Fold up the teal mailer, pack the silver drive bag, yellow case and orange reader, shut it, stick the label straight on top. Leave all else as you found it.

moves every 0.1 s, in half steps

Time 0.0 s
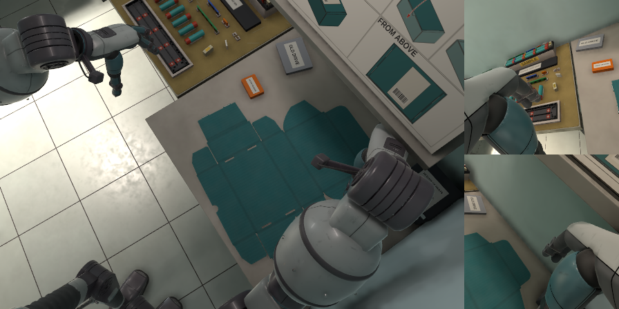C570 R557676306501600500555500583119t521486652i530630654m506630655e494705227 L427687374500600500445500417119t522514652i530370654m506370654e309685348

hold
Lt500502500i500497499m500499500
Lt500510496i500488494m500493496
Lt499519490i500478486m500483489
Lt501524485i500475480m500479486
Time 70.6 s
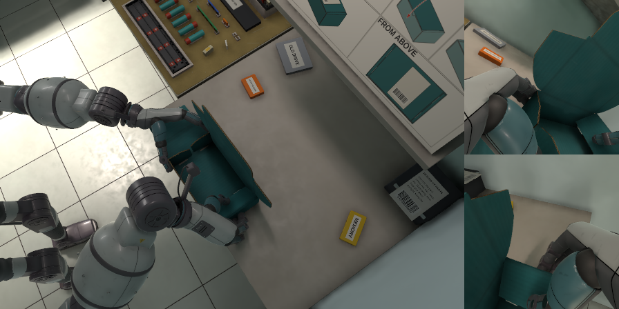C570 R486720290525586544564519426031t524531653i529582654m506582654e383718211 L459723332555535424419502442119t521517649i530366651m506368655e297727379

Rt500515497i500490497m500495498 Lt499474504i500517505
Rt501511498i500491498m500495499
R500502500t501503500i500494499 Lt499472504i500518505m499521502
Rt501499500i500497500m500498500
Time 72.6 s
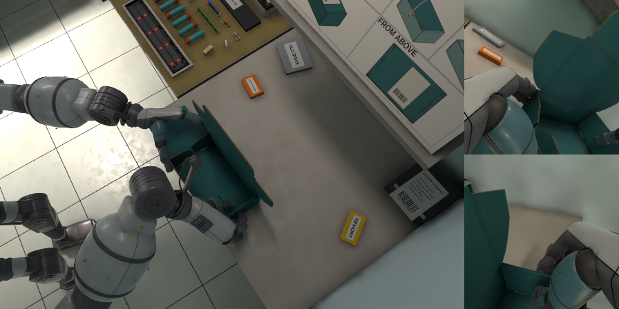C570 R488721289533588534557510419007t522544651i530571653m506573653e384718214 L459722332554535424418502443119t521515651i530364650m506366655e297727380

R502504498504500504500t504527489i499481492m500489496
R502502498504500504500 Lt497477502i500516505m499522502
R502502498504500502500 Lt497485501i501511504m499520502
Lt497492500i500508503m499516502
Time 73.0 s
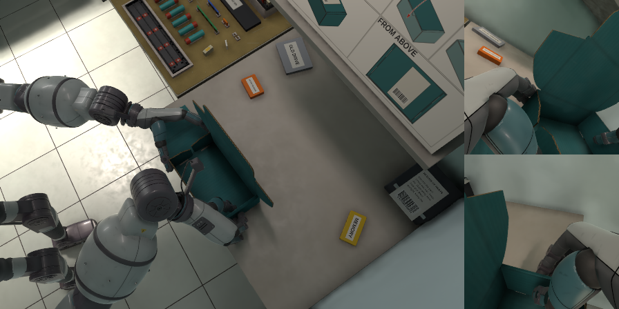C570 R488721289532587537557513419007t521544651i529570652m505572653e384718214 L459722332554535423418502443119t521515651i530363650m506365655e297727381

Lt497500498i500506502m499513501
Lt497496499i500509503m499516501
Lt497482502i500517505m500520501
Lt498471504i500521505m500522501
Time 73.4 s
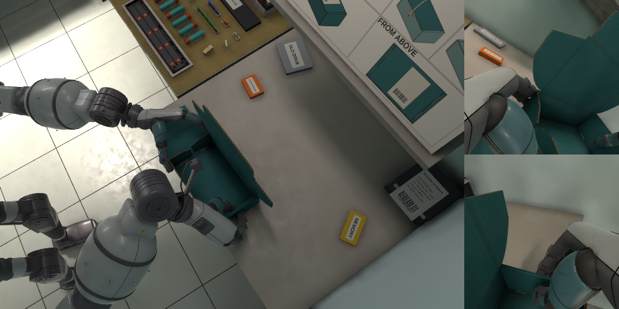C570 R488721289532587537557513419006t521544651i529569652m505572653e384718214 L460723332555535424419502442119t520517649i530366651m507368654e297728378

Li500521505
hold
hold
R504500498506500504500 Li500518505m499522502
R506496498510500506500
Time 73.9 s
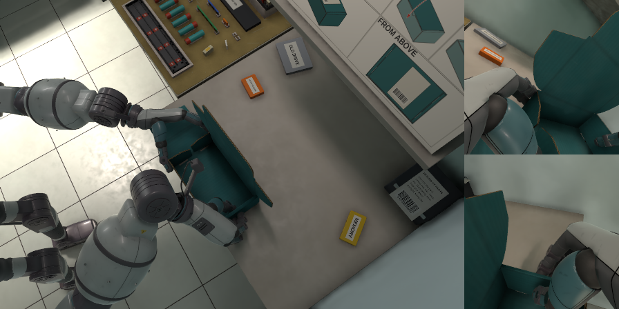C570 R488721289531587538557515419006t521544651i529569652m505572653e383718214 L459723332555535424419502441119t520517649i530367651m507368654e297728378

R506496498508500504500
hold
hold
R500504502488500494500t506529488i500483493m501490496
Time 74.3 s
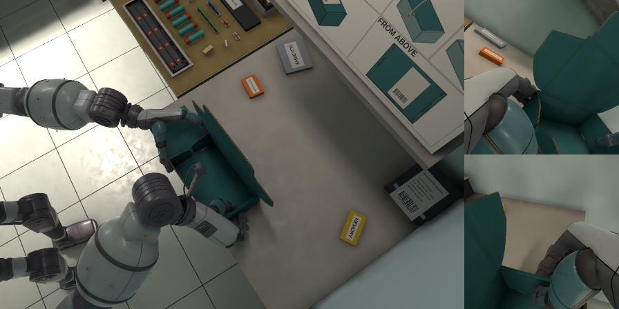C570 R489721289529586541557519420006t520544651i529569652m505572653e383718214 L460723332556535425419502441119t521517649i530367651m507368655e297728378

R500510506474498486500e512492490
R500514508468498482500e514490490
R500518508470500482500e510494496
R502518504480500490500
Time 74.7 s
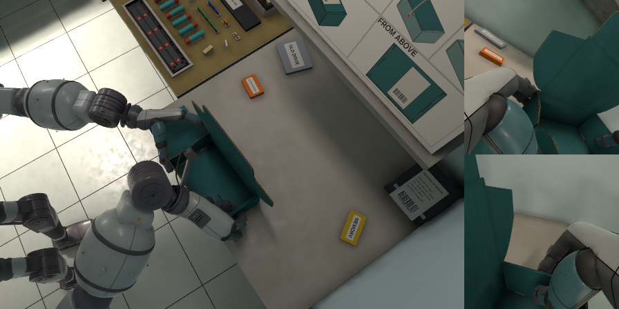C570 R488722289540589523558495419005t522545650i528570653m506570653e386716213 L459723332556535425419502441119t520516649i530367651m506368655e297728377

R504518502
Lt497472504i500517505m499523502
R504518500
Lt498479504i500513504m499518502
Lt499493502i500505502m500506501
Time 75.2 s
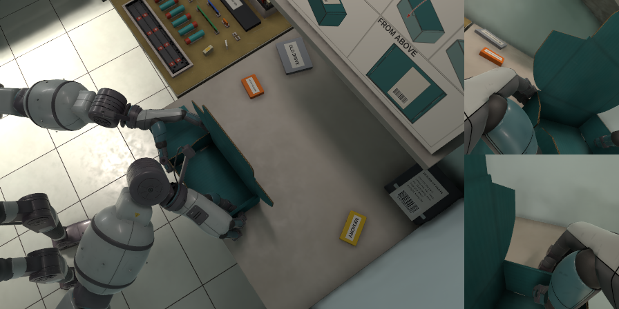C570 R488722290541589521558492419004t522546650i528570653m506571653e386716213 L459723332556535425419502441119t520517649i530366651m506368655e297728377

Lt500500499i500501500m500499500
Lt500500499i500500499m500499499
Lt500501499i500500499
Lm500500499
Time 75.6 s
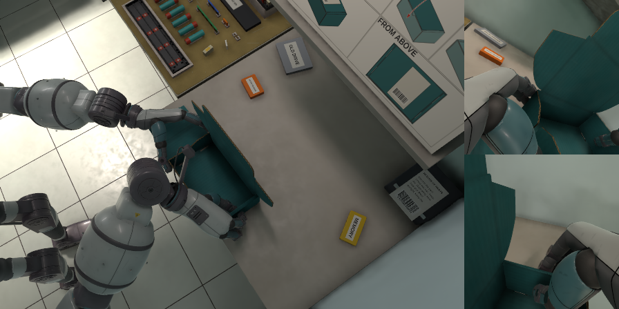C570 R488722289541589520558491419003t522547650i528570653m506570653e386716213 L459723332555535424419502442119t521519648i530364649m507366654e297728378

Lt498503498i500498498m500498498
Lt503506497i500495497m499494496
Lt498506497i500494497m499491493
Lt501504499m499494496
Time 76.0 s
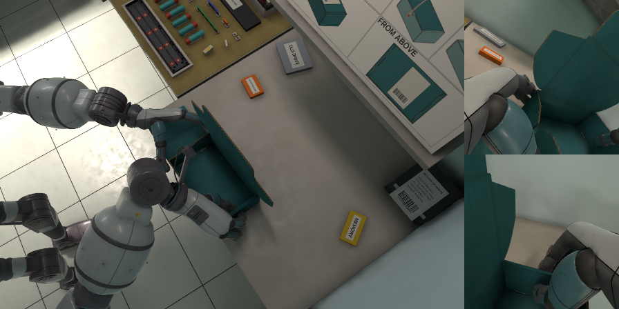C570 R488722289541589520558491419003t522547650i528570653m506570653e386716213 L459723332555535424418501442119t522523646i530361647m506362651e297727379

Lt500501500i500499500m500498498
hold
hold
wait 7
L504504500
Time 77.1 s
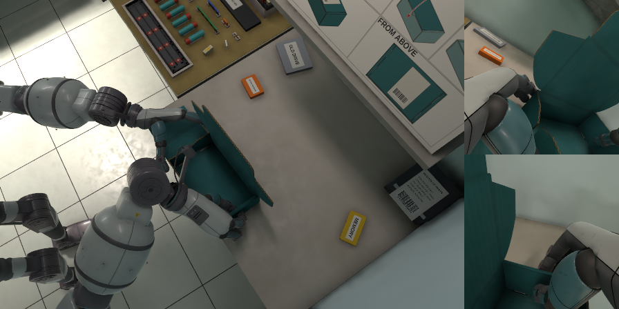C570 R488722289541589520558491419003t522547650i528570653m506570653e386716213 L459723332555535424418501442119t522525645i530359647m506358648e297727379

L506504500
hold
hold
hold
R504522502496500500500
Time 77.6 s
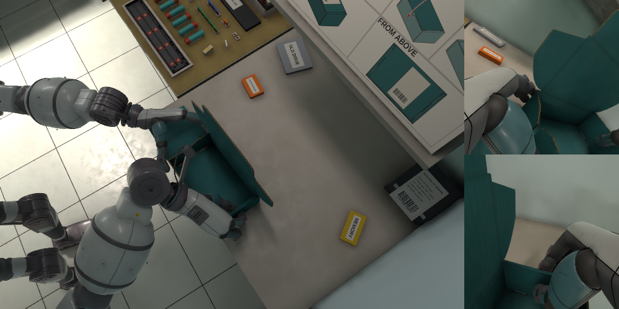C570 R488722289541589520558491419003t522547650i528570653m506570653e386716213 L460723332555535424418501442119t522525645i530359647m506358648e297727379

R504526504492500498500
R504532504490500498500
R504534504490500498500
R504534502
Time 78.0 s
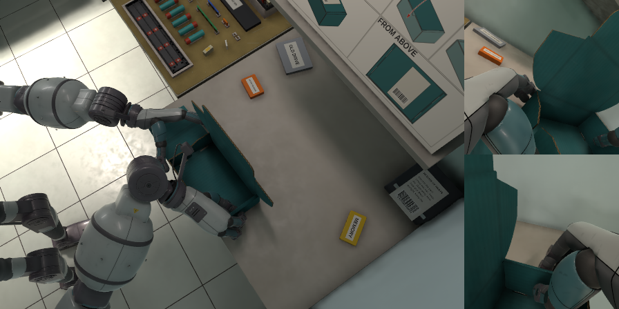C570 R488722290544588516558485420002t522548650i528570653m506570652e387716213 L459722332555535424418502442119t522525645i530359647m506358648e297727379

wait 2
R506530502t502522492i501482493m501493497
R506528502t501517495i501485495m501494498
Rt501514496i500487496m500495499
Rt500511497i499489496m500496499
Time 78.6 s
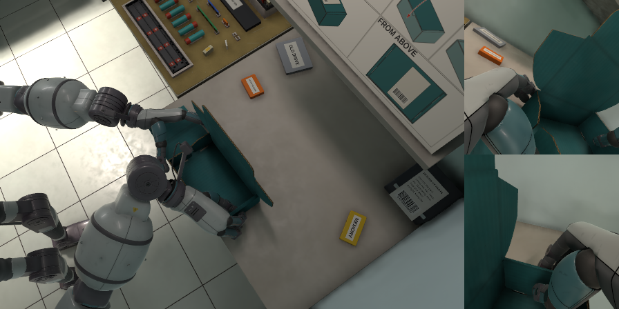C570 R488723290545588515558484420003t523548650i530572654m506571653e387716213 L459723332555535424418502442119t522525645i530359647m506358648e297727379

Rt500509497i500490496
Rt500508498i500491497m500497499
R504516500t500508498
Rt499507498i500492498
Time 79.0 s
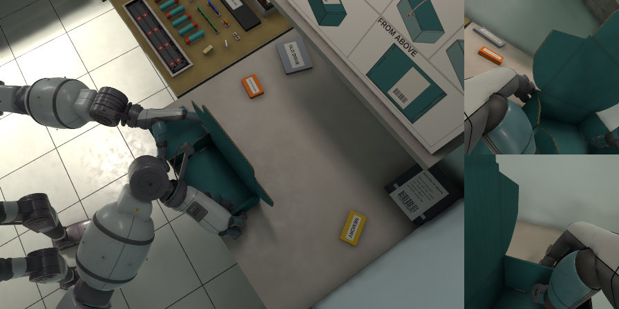C570 R488724290544588514558484420004t523547651i530571654m506571653e386716213 L460723332555535424418501442119t522525645i530359647m506358648e298727379

Ri500493498m500498499
R504514500502498502500t499505498i500494498
R504508498510498506500t499502500i500496499m500499500
R506500496518500512500t499500500i500497499m501500500
R506498496522500514500t499500500i500499499m500501500e498500498
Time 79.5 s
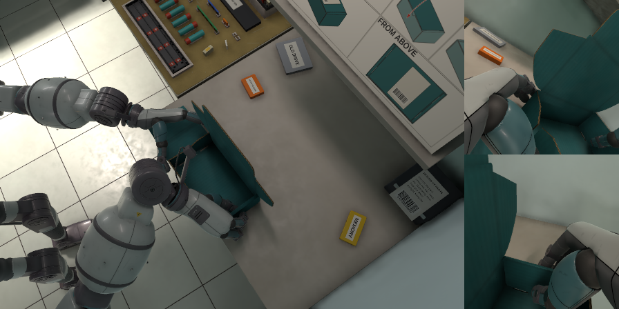C570 R489724290540589521559493419006t523545651i530571654m506571654e385717213 L460723332555535424418501442119t522525645i530359647m506358648e297727379

R504496498520500512500i500498500m500499500
R502496498i500499500
R500498498504500502500t500502500
hold
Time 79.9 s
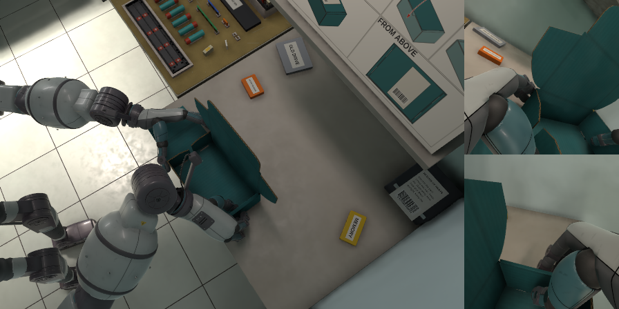C570 R489723290536589530559503419008t522543652i530571654m506572654e385717213 L460723332555535424418501442119t522525645i530359647m506358648e297727379

Rt500502500m500499500
hold
hold
hold
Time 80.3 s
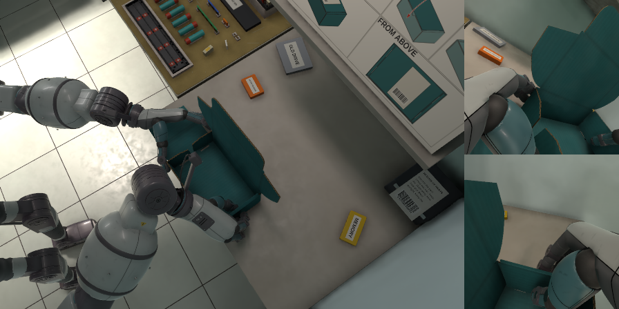C570 R489723290535589530559504419009t522542652i530571654m506572654e385717213 L460723332555535424418501442119t522525645i530359647m506358648e297727379

R502500500502498502500t501509497i499496499m500497499
R504500500t502517494i499491497m500494497
Rt503523492i499487496m500492497
Ri500488496
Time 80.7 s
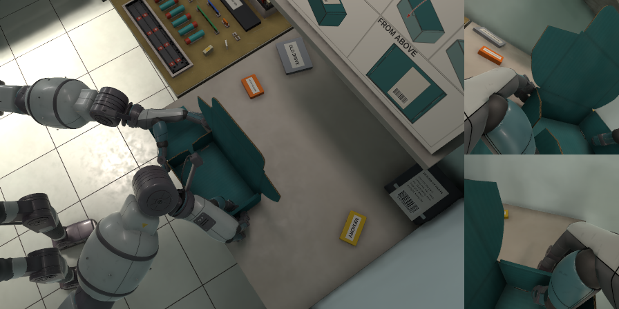C570 R490723290534589531560505420004t522545652i529570654m506571654e385717213 L460723332555535424418501442119t522525645i530359647m506358648e297727379

hold
Rt503521492i500488495m501492497
hold
hold
R498506502494500496500
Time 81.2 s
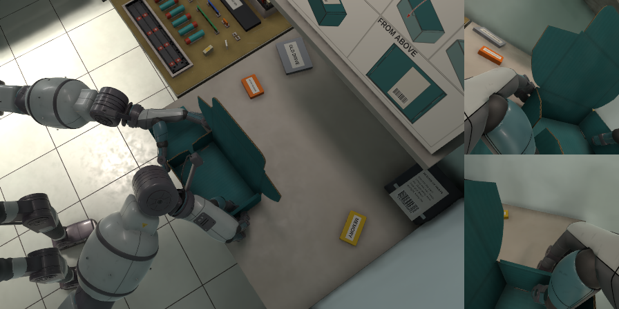C570 R490723290535589531560504420004t523546652i530569654m506571654e385717213 L460723332555535424418501442119t522525645i530359647m506358648e297727379

R498510504488500492500
R498512504486500492500
R498512504486500492500
R498514504490500496500
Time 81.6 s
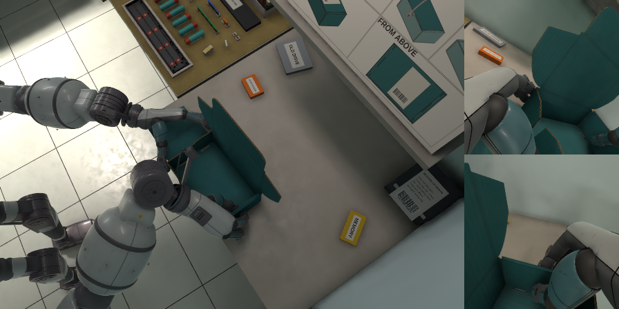C570 R489724290540589522559493420003t523547651i530570654m506570654e386717213 L460723332555535424418501442119t522525645i530359647m506358648e297727379

R500512502
Li499500500
hold
Lm500502501
Lt500496503m500506504
Lt500492505m500509505
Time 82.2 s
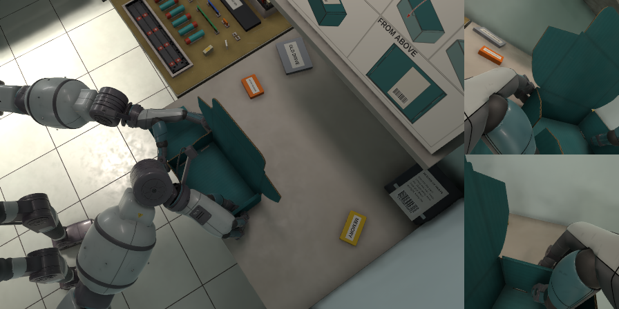C570 R489724290541589521559491420003t523547651i530571654m506570654e386716213 L460723332555535424418501442119t522525646i529358646m506360649e297727379

Lt500489506m500511505
Lt500493503i500504502m500501500
Lt500482504i500513505m500505499
Lt501468505i500522506m500510499
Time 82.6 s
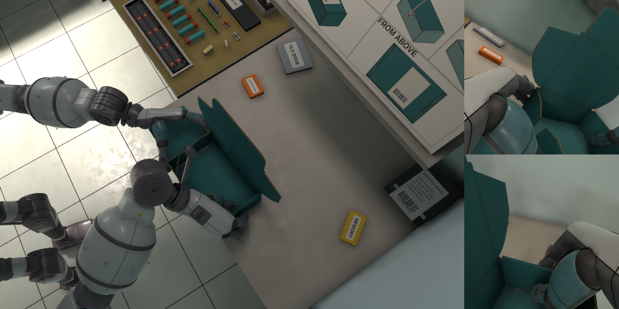C570 R489724290541589520559491420003t524547651i530571654m506570654e386716213 L459723332554535424418501442119t521522648i529360647m506363651e297727380

Lt501464505i500523506m500513501
Lt501465505i500523506m500514502
Lm500514502
hold
Lm500514502
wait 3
